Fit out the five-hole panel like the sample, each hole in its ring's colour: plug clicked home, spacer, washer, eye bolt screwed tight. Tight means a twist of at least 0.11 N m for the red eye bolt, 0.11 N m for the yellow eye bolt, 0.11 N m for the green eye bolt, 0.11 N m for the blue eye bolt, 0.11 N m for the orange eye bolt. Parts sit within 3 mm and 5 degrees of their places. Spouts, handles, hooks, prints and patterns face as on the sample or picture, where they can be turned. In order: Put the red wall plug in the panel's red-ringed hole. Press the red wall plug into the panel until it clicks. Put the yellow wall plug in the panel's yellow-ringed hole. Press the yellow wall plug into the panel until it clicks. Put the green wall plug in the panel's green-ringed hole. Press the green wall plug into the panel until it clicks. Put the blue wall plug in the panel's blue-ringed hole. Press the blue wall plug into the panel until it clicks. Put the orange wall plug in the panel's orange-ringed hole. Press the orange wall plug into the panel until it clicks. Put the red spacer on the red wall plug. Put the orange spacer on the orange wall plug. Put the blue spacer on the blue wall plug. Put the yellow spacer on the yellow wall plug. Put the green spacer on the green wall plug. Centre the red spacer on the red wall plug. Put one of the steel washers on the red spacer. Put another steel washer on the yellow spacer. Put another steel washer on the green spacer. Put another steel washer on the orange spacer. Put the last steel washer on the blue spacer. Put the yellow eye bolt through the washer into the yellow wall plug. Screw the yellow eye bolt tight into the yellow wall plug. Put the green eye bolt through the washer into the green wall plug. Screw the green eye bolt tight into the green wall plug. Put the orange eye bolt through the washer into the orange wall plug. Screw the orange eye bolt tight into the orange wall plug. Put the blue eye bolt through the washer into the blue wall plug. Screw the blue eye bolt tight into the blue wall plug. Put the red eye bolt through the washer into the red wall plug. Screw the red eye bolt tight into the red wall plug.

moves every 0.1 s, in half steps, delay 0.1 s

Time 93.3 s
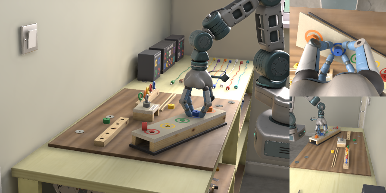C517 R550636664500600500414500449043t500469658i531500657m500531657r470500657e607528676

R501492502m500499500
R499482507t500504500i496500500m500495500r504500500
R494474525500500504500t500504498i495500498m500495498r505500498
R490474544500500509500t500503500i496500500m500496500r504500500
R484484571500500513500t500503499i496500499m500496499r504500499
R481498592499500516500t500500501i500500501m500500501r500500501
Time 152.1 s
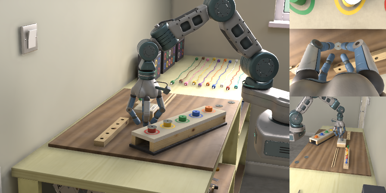C517 R503644657500600500400500495035t500473657i526500657m500527657r473500658e564541666

R501530497
R502520499
R500510500
R500504500
hold
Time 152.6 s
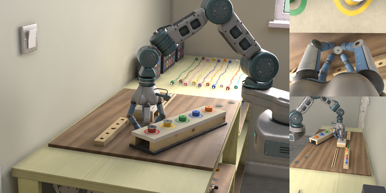C517 R504650657500600500400500495035t500473657i526500657m500527657r473500658e562543665

Rt500505500i495500500m500496500r505500500
hold
Rt500505500i495500500m500496500
Rt500505500i495500500m500496500r506500499
Rt500505500i495500500m500496500r507500499
Rt500505500i495500500m500496500
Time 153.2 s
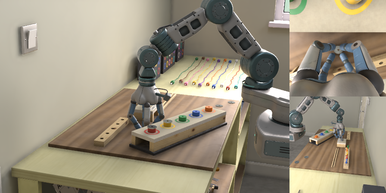C517 R504650657500600500400500495023t500480658i520500657m500522657r477500658e562543665

Rt500505500i495500500m500496500r506500500
Rt500505500i495500500m500496500r505500500
Rt500506500i495500500m500496500r505500500
Rt500506500i495500500m500496500r505500500
Rt500501499i498500499m500499499r501500499
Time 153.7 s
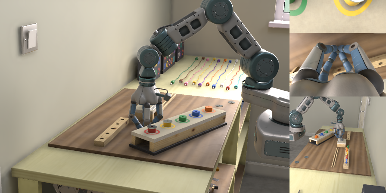C517 R504650656500600500400500494012t500486658i515500658m500517658r484500658e562543665

Rt500504497i493500496m500494497r506500496
Rt500507495i488500493m500489494r512500493
Rt500510495i485500492m500486493r515500492
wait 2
R498496501
R500488500
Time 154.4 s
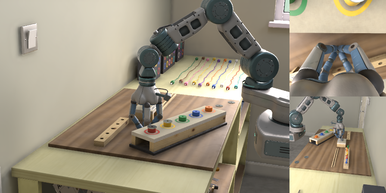C517 R504649656500600500400500494012t500486658i515500658m500517657r484500658e562543665

R510470498
R526454495
R542442491
R558436487
R569442483
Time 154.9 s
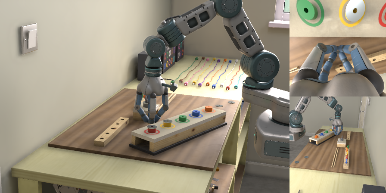C517 R512637654499600500400499495012t500486658i515500658m500517657r484500658e574535666

R579452481
R584462481
R584470481
R570486485
R552500489
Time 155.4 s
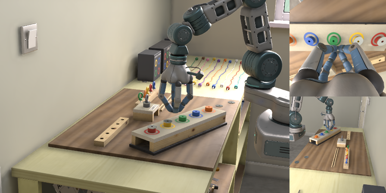C517 R533628649499600500400499495012t500486658i515500658m500517657r484500658e594528669

R528512494
R511518495
R502516499
R500508500
R500502500
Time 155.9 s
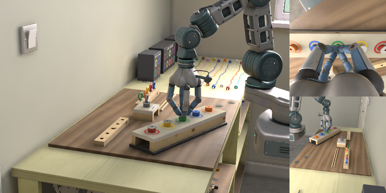C517 R537631648500600500400500495012t500486658i515500658m500517657r484500658e595528669

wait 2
R498500501
hold
R498502501
R498502501
R498502501
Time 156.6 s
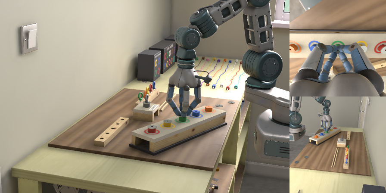C517 R536631649500600500400500495012t500486658i515500658m500517657r484500658e594528669

Rt500509495i486500492r514500493
Rt500504497i492500495m500492495r509500495
Rt500495499i503500498m500502498r498500498
Rt500488500i511500500m500508500r491500500
Rt500487501i512500501m500510501r489500501
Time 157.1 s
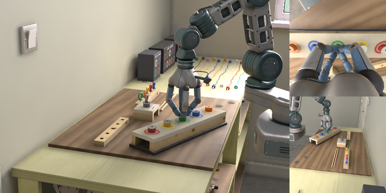C517 R536631649500600500400500495014t500485656i516500657m500517656r484500656e594528669

Ri510500501r490500501
Rt500497500r495500500
Rm500501500r499500500
hold
hold
R500494500
